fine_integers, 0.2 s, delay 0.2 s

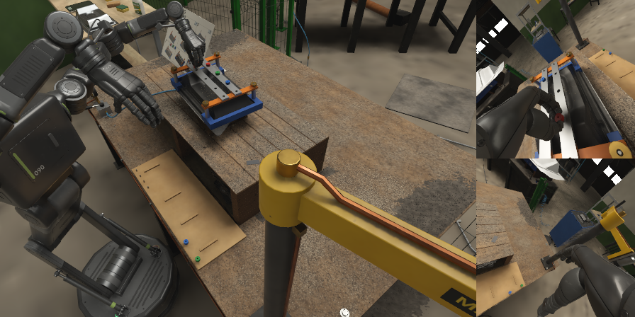R 430 71 639, 0 0 -100, 100 0 0, 96, tips 15 -12 123, 21 106 124, 4 106 125, -13 107 122, -28 104 102. L 261 684 414, 4 -4 -100, -88 47 -5, 10, tips 15 -34 124, 24 -60 125, 6 -57 125, -10 -43 56, -22 -42 51. Base. Camera 885 -399 1090, -27 63 -73, 94 33 -5
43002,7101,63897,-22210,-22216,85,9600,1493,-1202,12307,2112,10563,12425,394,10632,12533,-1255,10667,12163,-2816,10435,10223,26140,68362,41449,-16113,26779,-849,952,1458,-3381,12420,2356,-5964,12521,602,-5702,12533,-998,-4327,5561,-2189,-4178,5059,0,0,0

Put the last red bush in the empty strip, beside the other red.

42991,7069,63900,-22206,-22212,98,9600,1492,-1200,12307,2112,10562,12425,393,10631,12533,-1256,10666,12164,-2816,10434,10224,26130,68427,40371,-16095,26763,-1127,0,1620,-4821,11980,2202,-5157,12256,623,-4980,12167,-1010,-4352,5547,-2114,-4091,5131,1,-18,-1
